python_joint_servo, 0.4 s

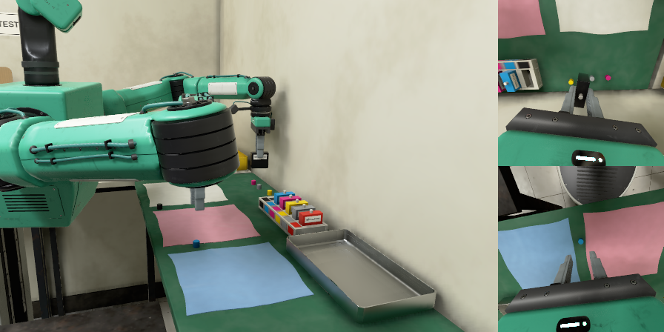R joints 100 36 -90 130 100 -89 80, 400 -98 111, 0 0 -100, -23 97 0, 34. L joints 103 52 -95 98 99 -94 47, 599 303 135, 0 -1 -100, -1 100 -1, 21. Torso joints 502. Base. Camera 409 -997 428, 12 96 -25, 99 -11 2
right.servo_j([1.754, 0.629, -1.575, 2.264, 1.746, -1.556, 1.404])
right.gripper.move(0.034)
left.servo_j([1.795, 0.914, -1.662, 1.717, 1.720, -1.632, 0.814])
left.gripper.move(0.021)
torso.move(0.502)
base.move(0.000, 0.000, 0.000)

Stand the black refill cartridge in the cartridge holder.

right.servo_j([1.750, 0.629, -1.579, 2.266, 1.740, -1.553, 1.405])
left.servo_j([1.775, 0.720, -1.652, 1.649, 1.740, -1.597, 1.071])
left.gripper.move(0.017)
torso.move(0.504)
